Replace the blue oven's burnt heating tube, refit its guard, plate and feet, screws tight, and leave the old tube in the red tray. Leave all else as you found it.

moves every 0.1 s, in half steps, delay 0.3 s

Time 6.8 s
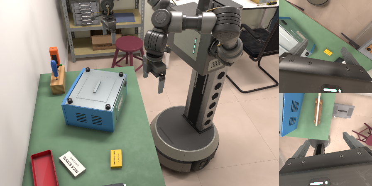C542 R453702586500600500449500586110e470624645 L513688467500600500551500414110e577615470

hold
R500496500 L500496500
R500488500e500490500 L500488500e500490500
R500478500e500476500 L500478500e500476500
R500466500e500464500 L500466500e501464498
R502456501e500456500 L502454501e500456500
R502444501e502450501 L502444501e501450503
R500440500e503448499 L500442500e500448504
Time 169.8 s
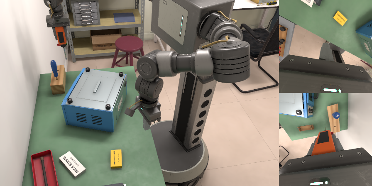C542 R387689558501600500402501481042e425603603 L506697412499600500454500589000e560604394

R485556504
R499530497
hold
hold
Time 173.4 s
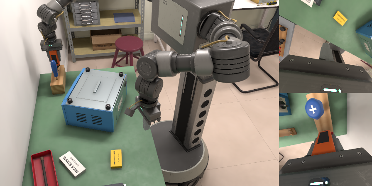C542 R375726561500600500402500481054e420630594 L506697412499600500454500589000e560604394

hold
hold
hold
hold
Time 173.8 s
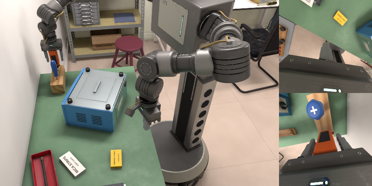C542 R375726561500600500402500481070e420629595 L506697412499600500454500589000e560604394

hold
R500492500
R500476500
R500452500
R502430501
R500414500
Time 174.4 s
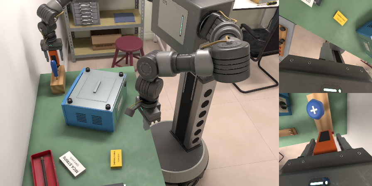C542 R375725561500600500402500481070e420628595 L506697412499600500454500589000e560604394

R500410500
R500420500
R500440500
R502464501
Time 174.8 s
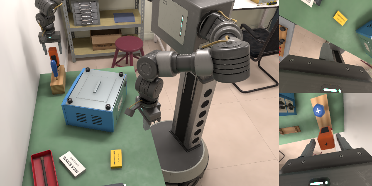C542 R375710561500600500402500481070e421619597 L506697412499600500454500589000e560604394

R500484500
hold
hold
hold
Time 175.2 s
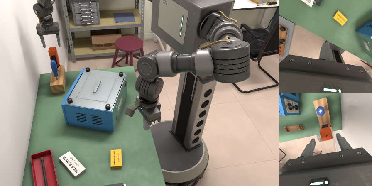C542 R375701561500600500402500481070e421615598 L506697412499600500454500589000e560604394

hold
hold
hold
R500502500
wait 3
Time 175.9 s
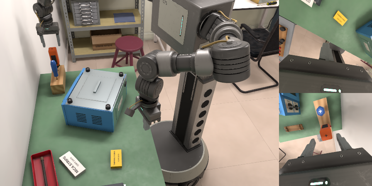C542 R375701561500600500402500481070e421615598 L506697412499600500454500589000e560604394

L502500501500500500540
L502500501500500500540
L500500500500500500540
L500500500500500500540
L500500500500500500540
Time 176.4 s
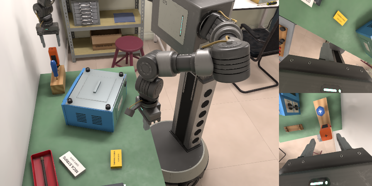C542 R375702561500600500402500481070e421615598 L506697412499600500454500589009e560604394

hold
hold
hold
hold
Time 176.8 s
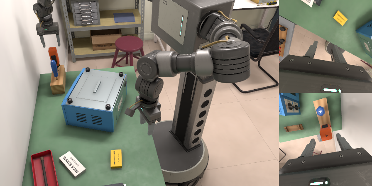C542 R375702561500600500402500481070e421615598 L506697412499600500454500589066e560604394

hold
hold
hold
hold
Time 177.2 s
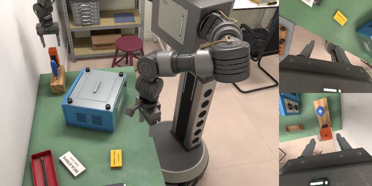C542 R375702561500600500402500481070e421615598 L506697412499600500454500589070e560604394

hold
hold
hold
hold
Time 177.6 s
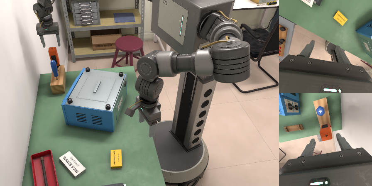C542 R375702561500600500402500481070e421615598 L506697412499600500454500589070e560604394

done
